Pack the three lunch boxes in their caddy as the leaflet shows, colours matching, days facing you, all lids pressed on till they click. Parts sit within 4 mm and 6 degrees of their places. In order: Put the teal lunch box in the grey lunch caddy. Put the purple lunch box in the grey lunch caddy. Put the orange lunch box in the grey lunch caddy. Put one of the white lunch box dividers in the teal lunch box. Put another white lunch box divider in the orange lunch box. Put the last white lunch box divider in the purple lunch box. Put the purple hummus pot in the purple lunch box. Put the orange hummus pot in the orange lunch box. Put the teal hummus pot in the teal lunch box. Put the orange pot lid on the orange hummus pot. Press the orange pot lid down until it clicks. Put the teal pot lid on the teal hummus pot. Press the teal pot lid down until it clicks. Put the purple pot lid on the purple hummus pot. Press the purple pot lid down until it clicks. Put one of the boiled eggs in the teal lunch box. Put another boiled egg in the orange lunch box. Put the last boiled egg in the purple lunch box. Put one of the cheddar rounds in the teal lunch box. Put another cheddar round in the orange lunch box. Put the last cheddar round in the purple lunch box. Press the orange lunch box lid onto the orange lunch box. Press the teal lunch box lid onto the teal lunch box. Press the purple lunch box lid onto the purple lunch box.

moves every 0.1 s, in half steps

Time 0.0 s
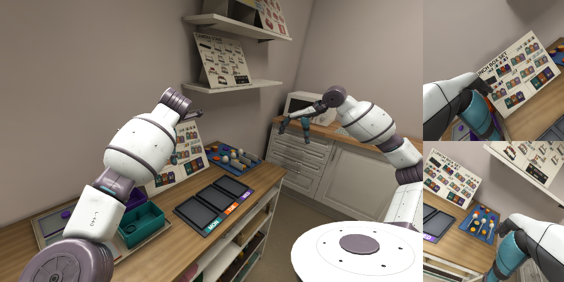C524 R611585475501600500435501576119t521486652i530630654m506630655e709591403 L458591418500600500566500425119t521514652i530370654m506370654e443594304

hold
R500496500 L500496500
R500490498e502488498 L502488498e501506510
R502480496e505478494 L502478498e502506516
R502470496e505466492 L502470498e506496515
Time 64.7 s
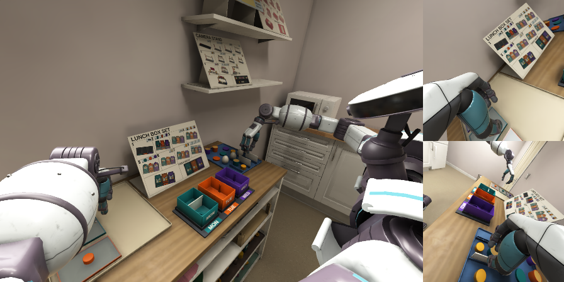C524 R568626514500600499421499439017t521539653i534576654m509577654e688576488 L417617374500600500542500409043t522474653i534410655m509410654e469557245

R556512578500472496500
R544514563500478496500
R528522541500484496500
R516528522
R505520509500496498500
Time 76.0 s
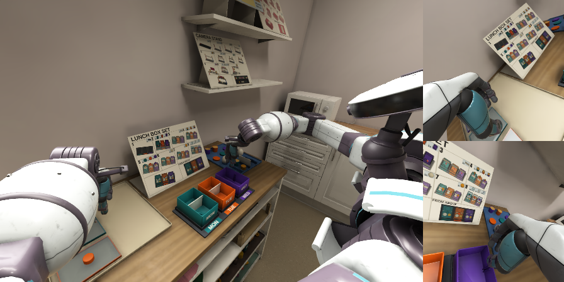C524 R535622466499600502481498598017t521540653i534577654m509577655e640573495 L417617374500600500542500409043t522474653i534410655m509410654e469556245

R562498603500560498500e544420503
R564504603500562498500e536422498
R565512605500562498500e531432495
R563512605500562500500e527448495
R562518599500558500500e523470496
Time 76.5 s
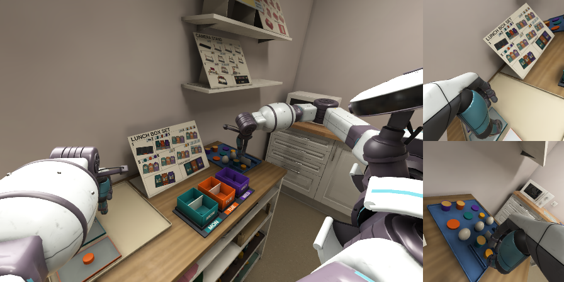C524 R553624496500600500541500591017t521540653i534577654m509577655e651554494 L417618374500600500542500409043t522474653i534410655m509410654e469555245

R556516594500554498500e520480498
R546512579500546498500e512492499
R538514560500536498500e508502501
R526524539500524498500e506508501
R512526521502512500500
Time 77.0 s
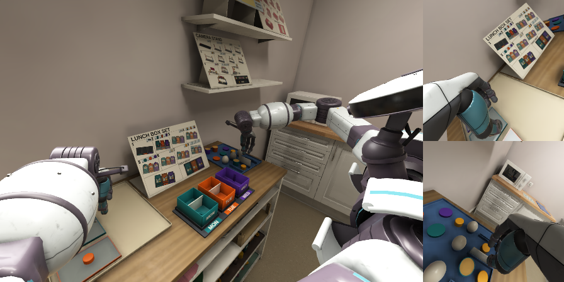C524 R563629512500600499569500573017t521540653i534577654m509577655e655553494 L417617374500600500542500409043t522474653i534410655m509410654e469556245

R505520509502504500500
hold
hold
hold
R498518502500502500500
R498538502
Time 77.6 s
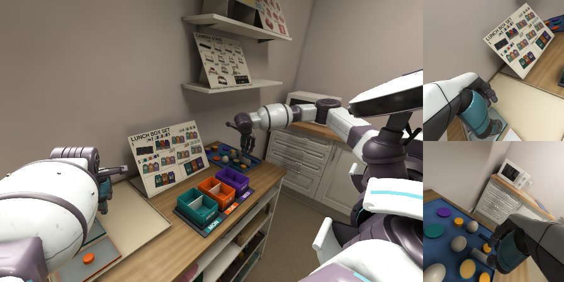C524 R563632513500600500570500572017t521540653i534577654m509577655e654555494 L417617374500600500542500409043t522474653i534410655m509410654e469556245

R498544502502502500500
R498536502
R500520500
R500506498
hold
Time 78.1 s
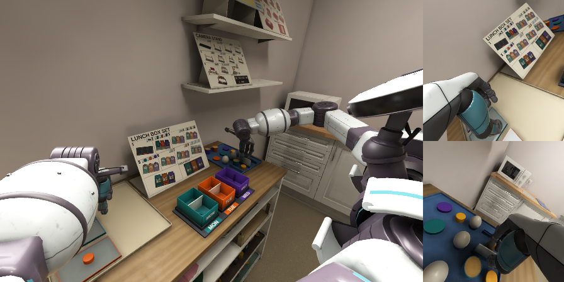C524 R563639513500600501570499571017t521540653i534577654m509577655e653558495 L417617374500600500542500409043t522474653i534410655m509410654e469556245

Rt500501500i500499500m500498500
Rt500504500i500496500m500495500
Ri500496500m500495500
Rt500504500i500495500m500495500
Rt500503500i500495500m500495500
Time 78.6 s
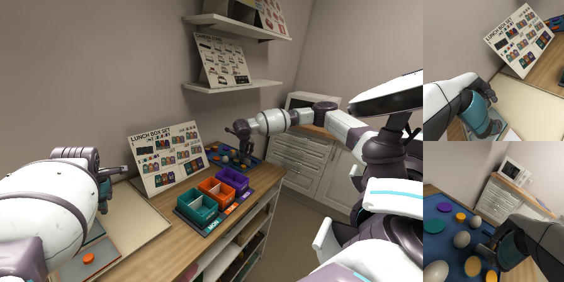C524 R562639513500600501570499571008t521544653i534573655m509572655e653558495 L417617374500600500542500409043t522474653i534410655m509410654e469556245

Rt500503500i500495500m500495500
Rt500503500i500495500m500494500
Rt500504500i500495500
Rt500503499i499499499m500498498
Rt501509497i498497498m499496497
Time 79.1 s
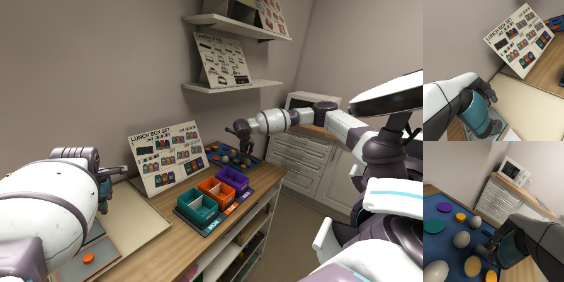C524 R562639513500600501570499571000t521546653i534566655m509566655e653558495 L417617374500600500542500409043t522474653i534410655m509410654e469556245

Rt502516494i498494497m499493496
Rt502516494m499492496
Ri499492498m499491496
R500500500i499492497
hold
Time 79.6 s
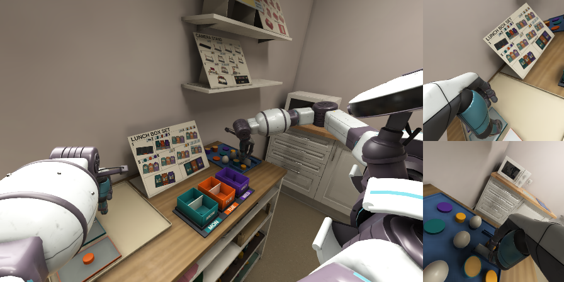C524 R563639513500600501570499571000t521548652i534566654m509566654e653558495 L417617374500600500542500409043t522474653i534410655m509410654e469556245

Ri498493497
hold
R500496500
R500476500
R498454498500498500500e504476498 Le500498500
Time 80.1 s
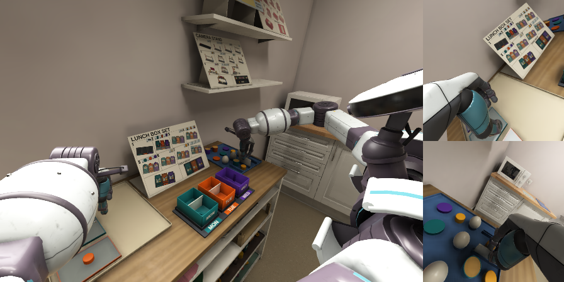C524 R563639513500600501570499571000t521548652i533566654m509566654e653558494 L417617374500600500542500409043t522474653i534410655m509410654e469556245

R495446491500492500500e508468497
R492450481500484500500
R483460466498472500500
R475472453498460498500
R468472442500450500500
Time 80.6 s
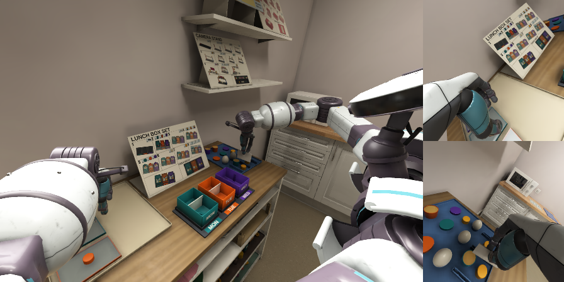C524 R559626506500600501554499584000t521548652i533566654m509566654e655552494 L417617374500600500542500409043t522474653i534410655m509410654e469555245

R466472436500444500500e512482497 Le500500502
R467472434498442500500e511478495
R467472432498442502500e513482495
R465476432498442502500e514492497
R463476434500442502500e510486497
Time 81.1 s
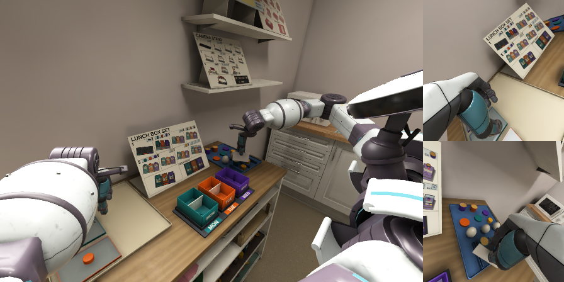C524 R551619490501600501510499600000t521548652i533566654m509566654e658547493 L417617374500600500542500409043t522474653i534410655m509410654e469556245

R465488432498444502500
R465486430498444502500
R465490430498442502500
R465494430498442502500e504494498
R465496432498446502500
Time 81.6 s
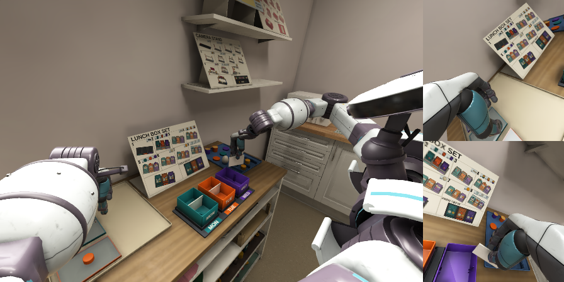C524 R542616472501600501458500591000t521548652i533566654m509566654e658546493 L417617374500600500542500409043t522474653i534410655m509410654e469556245

R466496438498450502500
R473500449498458502500
R480504462498466504500t501515495i499494498
R489516475498478502500
R493522487498488502500e496506500
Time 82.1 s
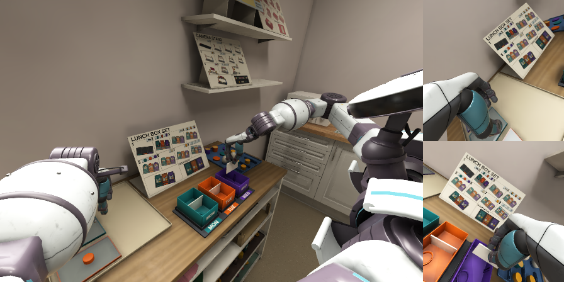C524 R535616458500600501426499567000t521548652i534566654m509566654e656547493 L417617374500600500542500409043t522474653i534410655m509410654e469556245

R497518494
hold
R500500500
hold
hold
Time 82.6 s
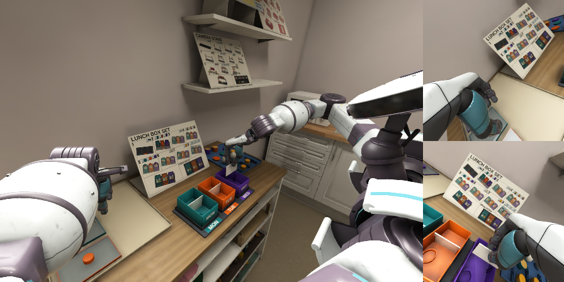C524 R534619457499600500424500565000t521548652i534567654m509566654e656547493 L417617374500600500542500409043t522474653i534410655m509410654e469556245

R498504500504498500500
R498508498510496501500
R498512496514494499500
R496512496512496497500
R496512496511498495500
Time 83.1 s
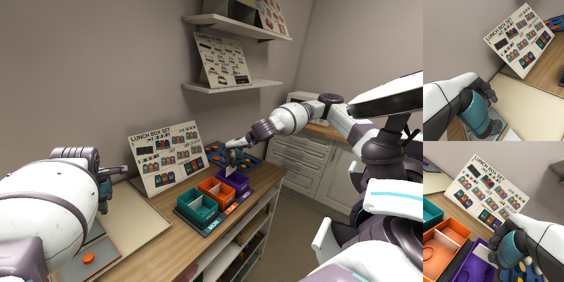C524 R534621456500600508422495562000t521548652i534567654m509566654e653547493 L417617374500600500542500409043t522474653i534410655m509410654e469556245

R494510495509500493500
R494510495
R495508493
R500506498498500502500
R504504504495500506500
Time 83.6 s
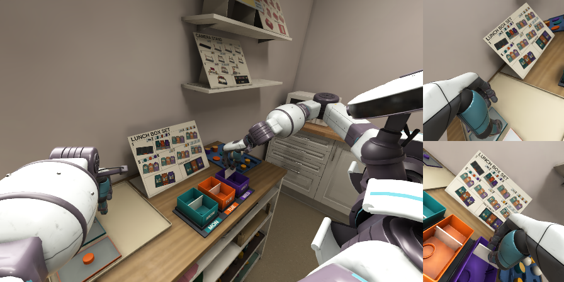C524 R533623455502599511422495562000t521548652i534567654m509566654e649547493 L417617374500600500542500409043t522474653i534410655m509410654e469556245

R505506507491500509500
R507508507489500509500
R507510507491500507500
R505510507493500507500
R504510504493500505500e520504498
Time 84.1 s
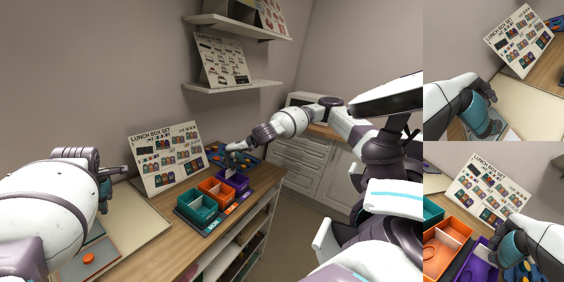C524 R534625457496600504422494563000t521548652i534567654m509566654e657552494 L417617374500600500542500409043t522474653i534410655m509410654e469556245

R502512502e508500499
R500512502e502508502
R500512500e500510500
hold
hold
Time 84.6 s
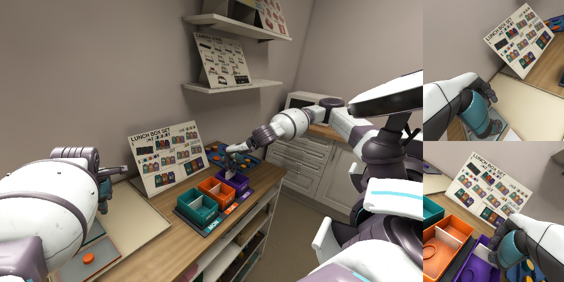C524 R534628457495600502422494563000t521548652i534567654m509566654e658553494 L417617374500600500542500409043t522474653i534410655m509410654e469556245

hold
R500512500
R500524500
R500532500
R500532500
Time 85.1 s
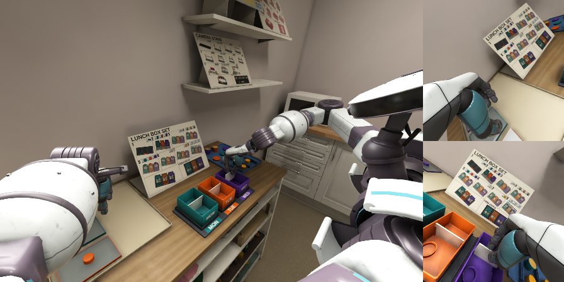C524 R534632457494600502422494563000t521548652i534567654m509566654e658555494 L417617374500600500542500409043t522474653i534410655m509410654e469556245

R500530500t500515495
R500524500e496504502
R500516500
R500510500t500511496i499495498m499494497
Rt500504499i500498499m500498499
